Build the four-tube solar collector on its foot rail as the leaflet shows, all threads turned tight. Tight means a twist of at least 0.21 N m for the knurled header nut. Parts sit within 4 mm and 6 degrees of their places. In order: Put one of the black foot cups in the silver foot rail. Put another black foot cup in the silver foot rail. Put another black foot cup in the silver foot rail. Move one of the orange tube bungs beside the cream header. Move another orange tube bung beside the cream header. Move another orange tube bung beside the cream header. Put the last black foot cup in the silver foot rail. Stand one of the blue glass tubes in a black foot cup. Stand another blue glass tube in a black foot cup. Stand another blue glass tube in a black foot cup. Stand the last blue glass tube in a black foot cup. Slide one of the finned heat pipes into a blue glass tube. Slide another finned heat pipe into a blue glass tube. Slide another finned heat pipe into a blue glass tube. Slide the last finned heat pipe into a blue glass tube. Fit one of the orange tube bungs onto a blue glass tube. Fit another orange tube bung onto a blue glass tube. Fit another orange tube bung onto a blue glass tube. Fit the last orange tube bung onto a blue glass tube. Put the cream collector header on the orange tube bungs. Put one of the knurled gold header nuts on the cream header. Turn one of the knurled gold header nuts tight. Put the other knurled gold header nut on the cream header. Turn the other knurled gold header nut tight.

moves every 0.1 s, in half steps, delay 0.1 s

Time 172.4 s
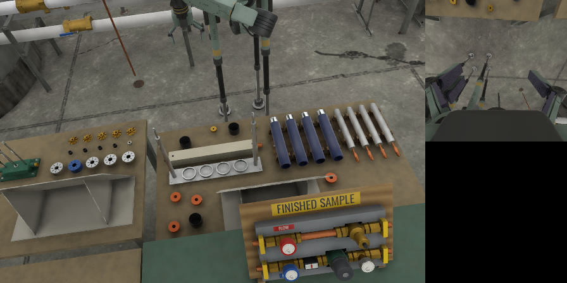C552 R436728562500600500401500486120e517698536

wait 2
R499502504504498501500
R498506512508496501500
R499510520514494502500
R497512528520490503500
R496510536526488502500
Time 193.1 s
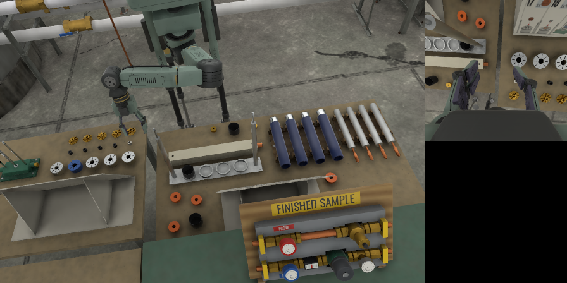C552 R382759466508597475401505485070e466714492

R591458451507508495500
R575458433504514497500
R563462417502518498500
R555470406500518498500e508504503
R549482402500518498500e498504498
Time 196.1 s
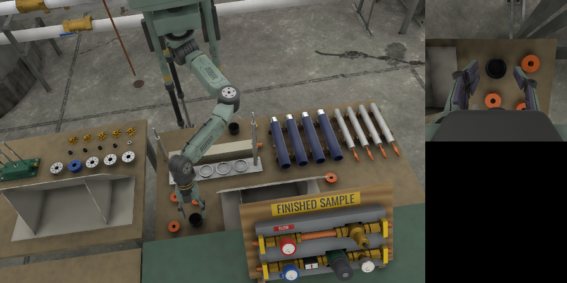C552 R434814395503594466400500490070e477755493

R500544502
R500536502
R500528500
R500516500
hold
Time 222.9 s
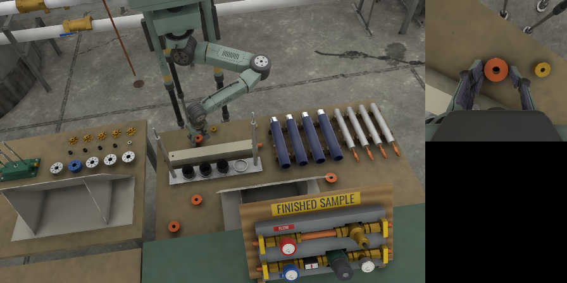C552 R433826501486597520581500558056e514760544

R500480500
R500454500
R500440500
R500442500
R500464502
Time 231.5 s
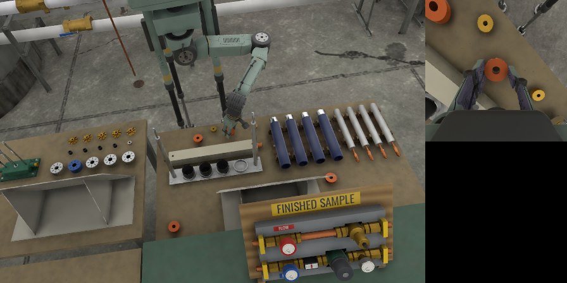C552 R473822505481597516563500578045e517756580

R500512500
R500512500500500500500
R500512500
R500512500
R500510500
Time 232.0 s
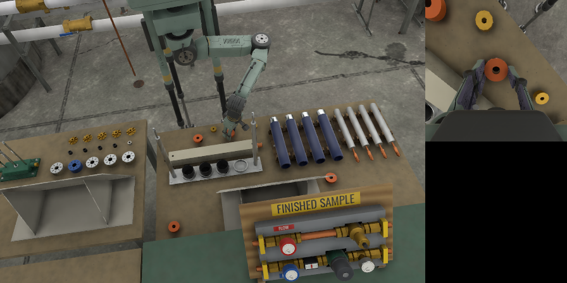C552 R473825505481597516563500577045e516758580

hold
R500500500
hold
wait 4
R500500500500500500511
hold
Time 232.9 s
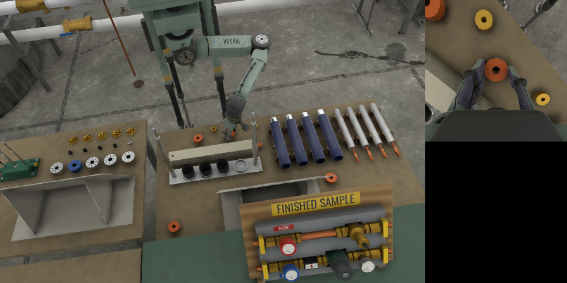C552 R473825505481597515563500577045e516759580

hold
hold
hold
R500484500
R500458500
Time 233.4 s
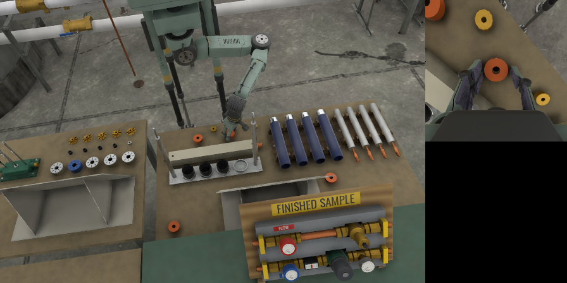C552 R473825505481597515563500577056e516759580

R500442500
R500442500
R500458500
hold
hold
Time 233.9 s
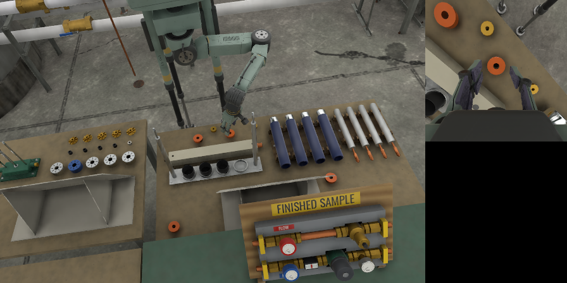C552 R473813505481597515563500577056e517753580

hold
R500500500
hold
R497498494500498500506
R486496470498486500500
R473494444498476500500e505502448
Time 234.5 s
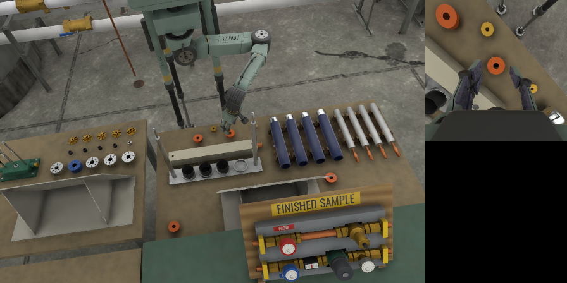C552 R473813505481597515563500578056e517753580

R463492427498468500500e505498432
R458490420498464500500e502496424
R457488416496462501500
R457490416496460501500
R457490416496460499500
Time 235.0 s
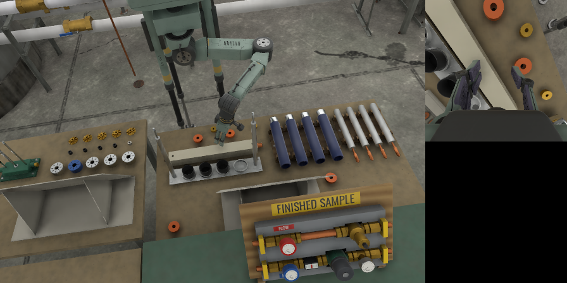C552 R464811486477597508539502592062e518753563

R459492416496462499500e489496428
R457492414496462499500e486494425
R457494416498462502500e480496423
R457496416498462502500e477500426
R457498416498462500500e475496428
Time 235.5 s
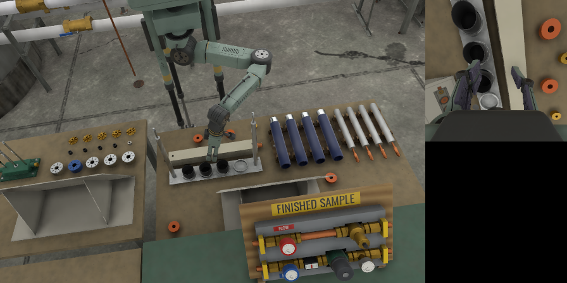C552 R452808464476597498505503600062e514753542

R455500415498462500500e471494428
R455504415498460500500
R457504416500462500500
R455504415500462500500
R454506417500462500500e453496429
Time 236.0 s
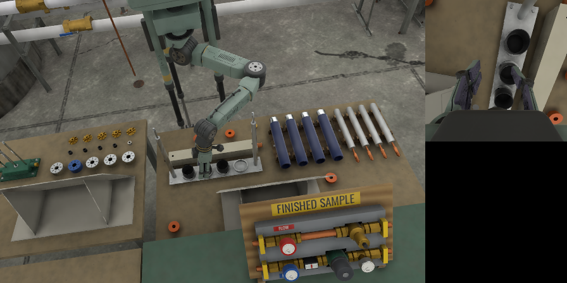C552 R440809442479597490470503595062e505752522

R454508417500462500500e450492433
R455508415500460500500
R457506416498462500500
R455506415498462502500
R453508415498460502500
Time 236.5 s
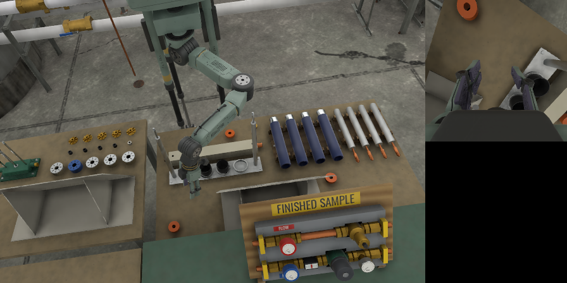C552 R428810420483597485440502580062e491751503

R455510415498460502500e425498442
R455508415500462502500e420494447
R456508418500464502500e414494448
R459508426498466502500
R469506442498472500500
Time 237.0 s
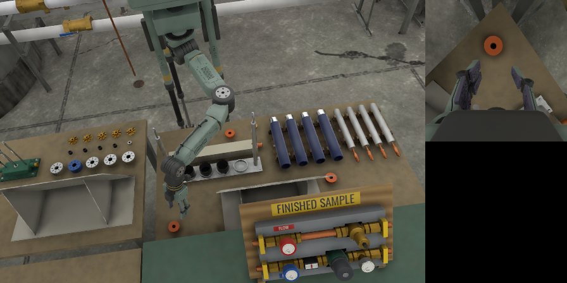C552 R416813398487597480416500554062e470751488

R479504459498482500500
R491502479498490500500
R499500492
hold
hold
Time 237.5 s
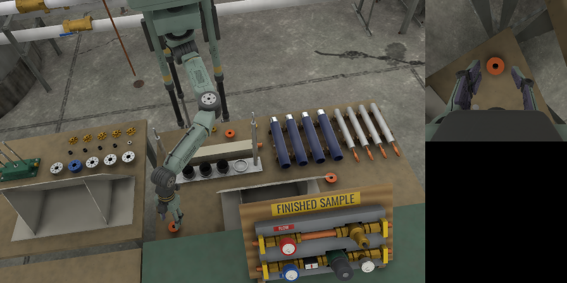C552 R411813389490597478409500541062e458751483

R500500500
hold
R500504500
R500522500
R502540500
R500548502
R500542500
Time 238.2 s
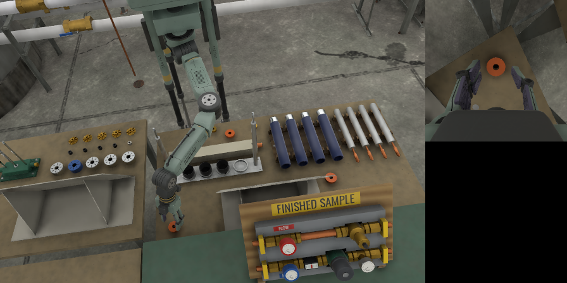C552 R411818389490597478409500541062e458753483

R500534500e496508499
R500526500e496508499
R500510500e498506500
Re500502500
hold
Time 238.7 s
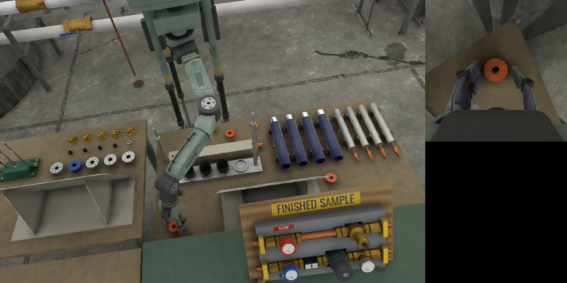C552 R411826389490597478409500541062e457757483

R500500500500500500474
hold
hold
hold
hold
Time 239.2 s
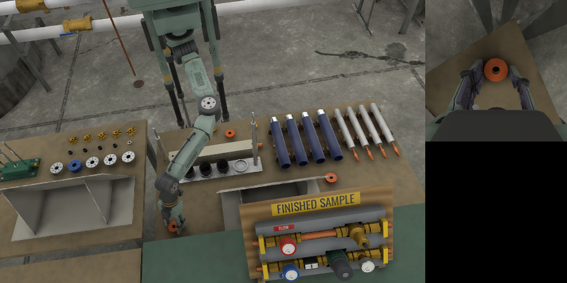C552 R411825389490597478409500541048e457757483

hold
hold
hold
hold
hold
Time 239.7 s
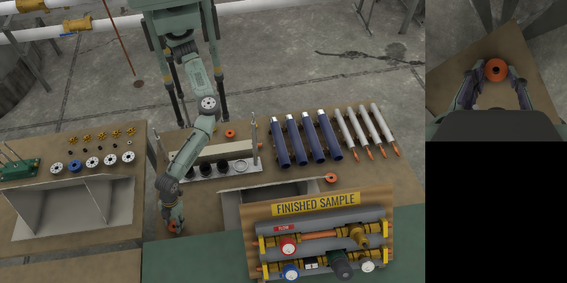C552 R411825389490597478409500541045e457757483

R501468504500502500500
R504438513500506500500
R514430528500514500500
R522448545502522500500e558476522
R528466560502530500500e569484529
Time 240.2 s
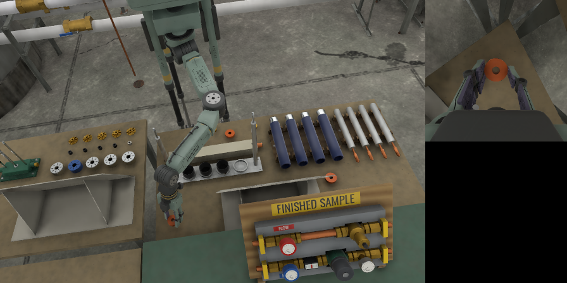C552 R413814393489597478412501547045e462753485

R531480569504536501500e572490538
R535486575504540501500
R535486575504540501500
R528488576504538501500
R522490578502538500500
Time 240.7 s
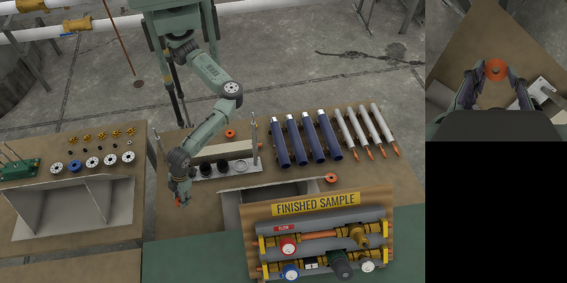C552 R421809411482597484432500573045e481751495

R516490579502538500500e549500543
R513490582502540500500e545498542
R507492586504540501500e541500542
R499494585504538503500e535506539
R493494588502538502500e533506539
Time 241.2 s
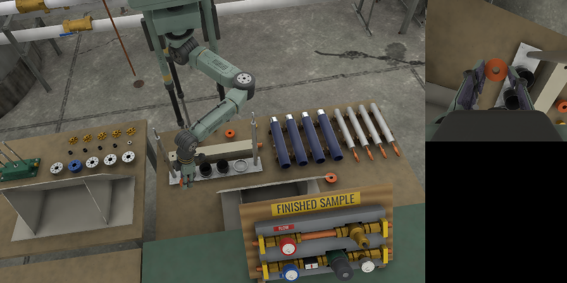C552 R424806433478597492461499592045e494751507

R489494587502538502500e531504538
R484496589502538502500e528504536
R480496592501538504500
R478498592501538504500
R474500589502540502500
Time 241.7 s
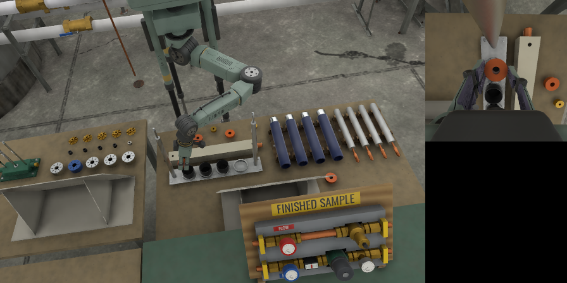C552 R421805456474597499493499600045e502753517

R471502585502540502500e506506513
R463506582502538502500e503504506
R457512579500538502500e496506497
R452516572500538500500
R447522570500538500500
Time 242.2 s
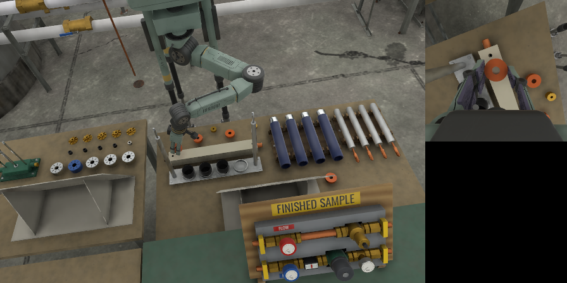C552 R412806477475596508528499596045e504755520

R443524567498538498500
R439526565498538498500
R442526559498536498500e464508455
R451528548500528500500e468508464
R465530536500520500500
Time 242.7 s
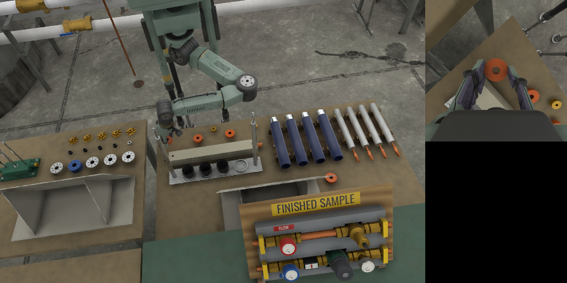C552 R397813494480597514558500582045e497758511

R481534520500512500500
R493532505
R498522500
R500508500
hold
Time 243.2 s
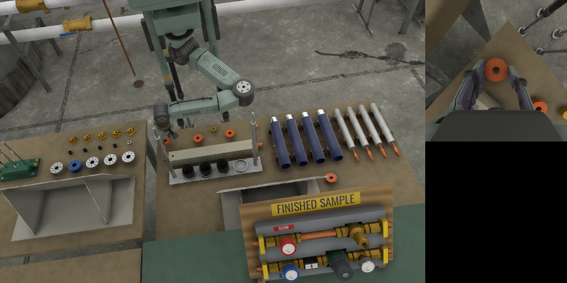C552 R393820497481597516563500577045e493761508

R500500500
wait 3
R500504500
R500510500
R500512500
R500512500
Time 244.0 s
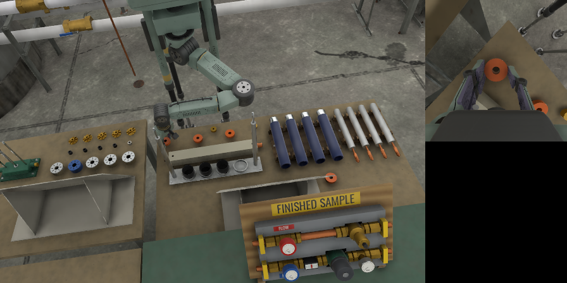C552 R393821497481597516563500577045e493762508

R500512500
R500512500
R500512500
R500512500
R500510500
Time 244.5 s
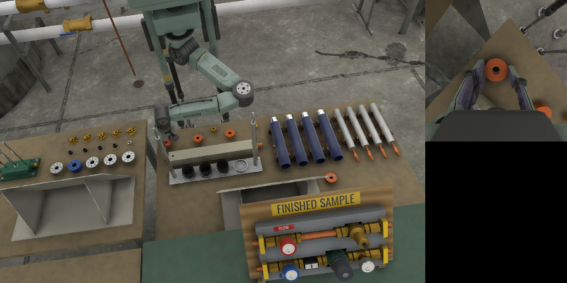C552 R393824497481597516563500577045e493764508

R500506500
hold
R500500500
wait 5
R500500500500500500511
hold
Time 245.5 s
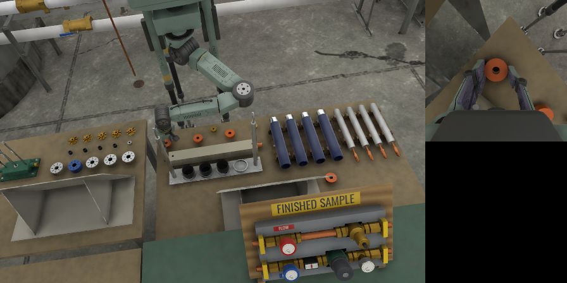C552 R393825497481597516563500577045e493764509

R500498500
hold
hold
R500484500
R500456500
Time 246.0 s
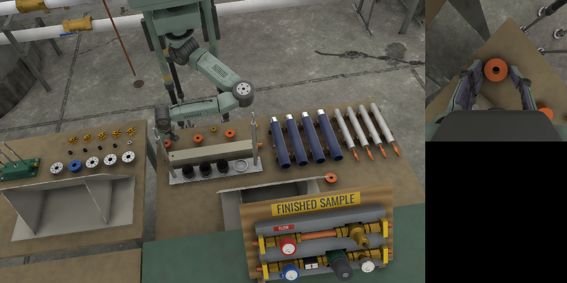C552 R393825497481597516563500577056e493764509

R500432500
R500418500
R500420500
R500434500e501466492
R500456500e499474494
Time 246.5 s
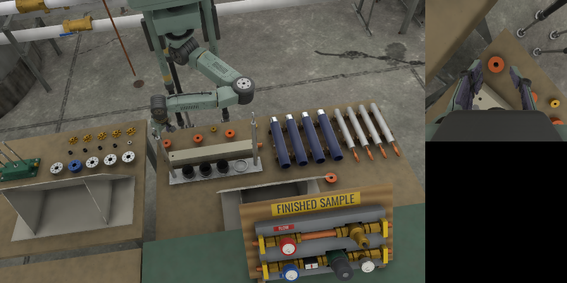C552 R393806497481597515563500577056e493757507

R500480500e502488498
Re502500500
hold
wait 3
R498502498
hold
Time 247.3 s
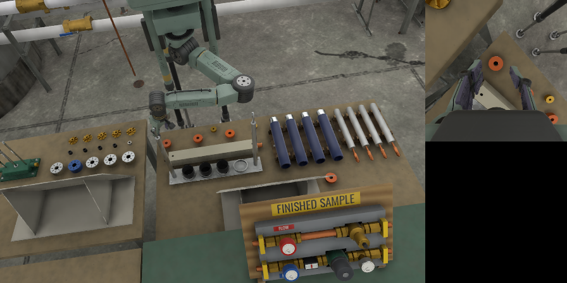C552 R393802497481597515563500577056e493754506

R500502500
hold
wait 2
B500502500
B500506500
B499510500
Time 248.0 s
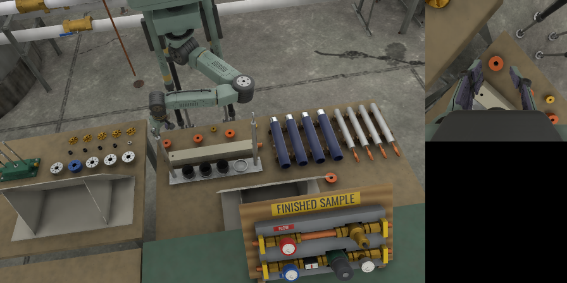C552 R393803497481597516563500577056e493754506

B498514500
B498518500
B498522500
B498525500
B498528500
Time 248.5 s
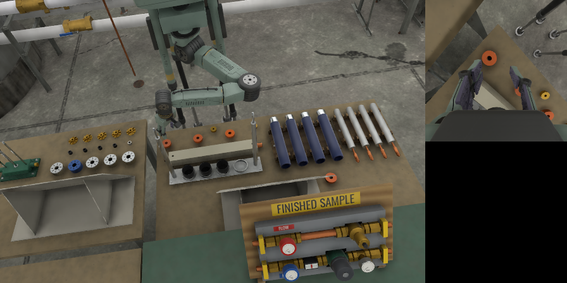C552 R401803499481597516563500577056e501754507

B498531500
B497534500
B497537500
B496540500
B496542500
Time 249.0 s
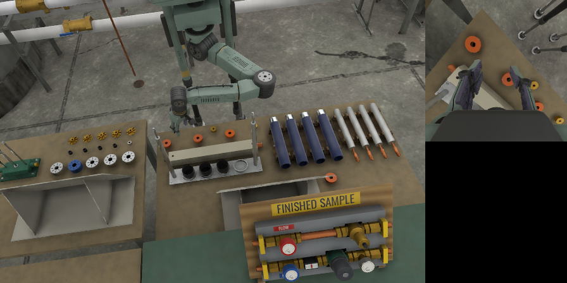C552 R418803502481597516563500577056e517754511

B496543500
B497543500
B496545500
B496546500
B496546500
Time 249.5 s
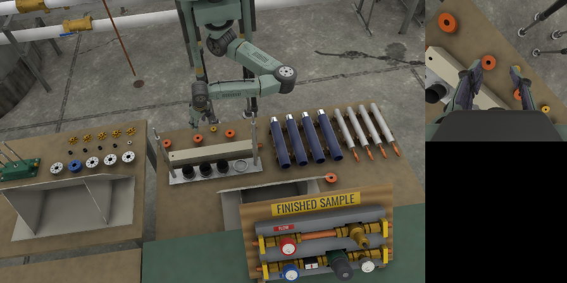C552 R440803506481597516563500577056e539754515

B496547500
B496546500
B496546500
B497543500
B497542500
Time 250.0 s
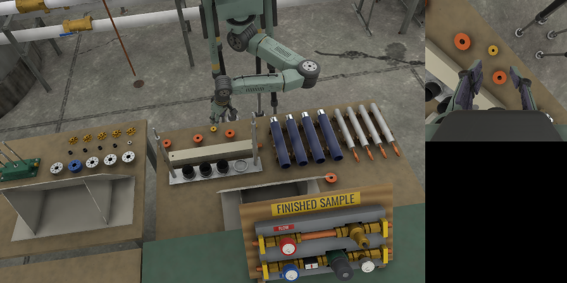C552 R464803511481597515563500577056e563754520

B496541500
B496540500
B497537500
B497534500
B497531500
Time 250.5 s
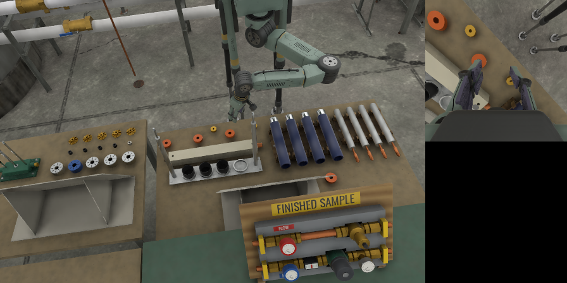C552 R485803515481597515563500577056e584754524

B498528500
B498524500
B498521500
B498517500
B499514500
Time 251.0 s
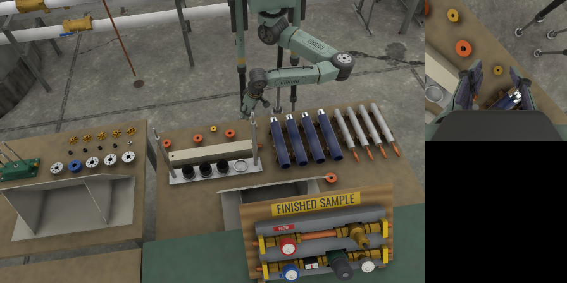C552 R499803517481597516563500577056e598754526

B500510500
B500506500
hold
hold
hold
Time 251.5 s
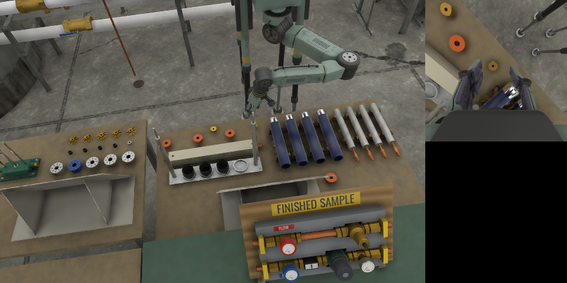C552 R503803518481597516563500577056e602754527

hold
hold
R519498480500488500514
R539498461500474500500
R556500445498464500500
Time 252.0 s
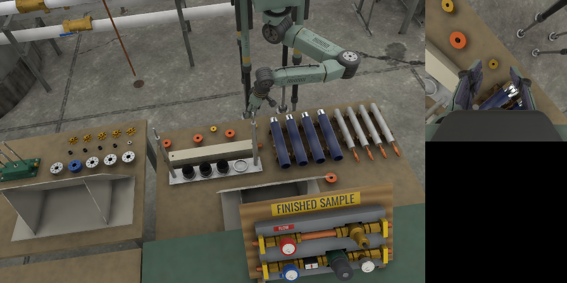C552 R505803516481597514559500581059e603754528

R558502441498462500500
R563502438498460500500e534498547
R560502439498460500500e531494542
R563502438498460500500e525492538
R561502437498460500500
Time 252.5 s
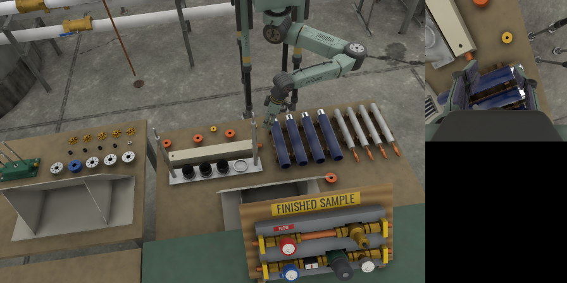C552 R521803500477597506527501596070e613754540

R561502435498460500500
R561502437498460500500
R561502435498460500500
R561500435498460500500
R559500437498460500500e505492509
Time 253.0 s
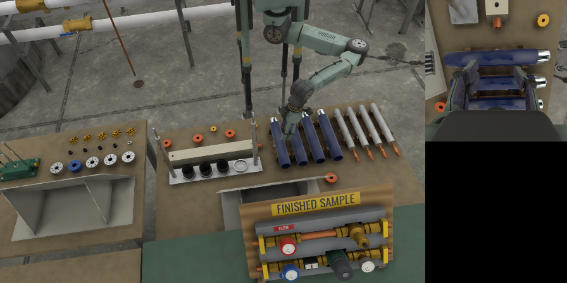C552 R537804483476597496491502600070e617754547

R559500435498460500500e503490504
R561500435498460500500e502494502
R559500437500460500500e499494496
R559500435500460500500
R557502433498460500500
